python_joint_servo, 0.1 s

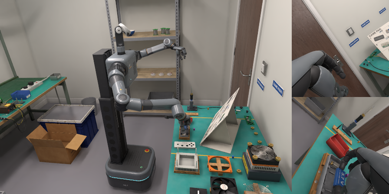R joints 28 65 -40 94 100 -52 -68, 565 -283 47, 18 0 -98, 20 98 4, 22, tips 17 20 108, 26 71 109, 6 44 69, -13 42 60. L joints -23 71 37 103 -72 52 151, 498 421 356, 37 -22 -90, -86 27 -42, 7, tips 16 -29 124, 25 -63 125, 6 -44 75, -13 -40 67. Torso joints 692. Base. Camera 646 -1534 910, -24 87 -44, 97 23 -8
right.servo_j([0.484, 1.141, -0.691, 1.642, 1.743, -0.905, -1.184])
right.gripper.move(0.022)
right.move_thumb(0.017, 0.020, 0.108)
right.move_index(0.026, 0.071, 0.109)
right.move_middle(0.006, 0.044, 0.069)
right.move_ring(-0.013, 0.042, 0.060)
left.servo_j([-0.408, 1.239, 0.650, 1.792, -1.253, 0.908, 2.635])
left.gripper.move(0.007)
left.move_thumb(0.016, -0.029, 0.124)
left.move_index(0.025, -0.063, 0.125)
left.move_middle(0.006, -0.044, 0.075)
left.move_ring(-0.013, -0.040, 0.067)
torso.move(0.692)
base.move(0.000, 0.000, 0.000)

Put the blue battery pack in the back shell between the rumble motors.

right.servo_j([0.463, 1.131, -0.698, 1.640, 1.729, -0.882, -1.191])
right.gripper.move(0.019)
right.move_thumb(0.017, 0.021, 0.107)
right.move_index(0.026, 0.068, 0.108)
right.move_middle(0.006, 0.044, 0.068)
left.servo_j([-0.407, 1.240, 0.648, 1.791, -1.253, 0.907, 2.635])
left.move_index(0.025, -0.062, 0.125)
left.move_middle(0.006, -0.044, 0.074)
left.move_ring(-0.013, -0.041, 0.066)
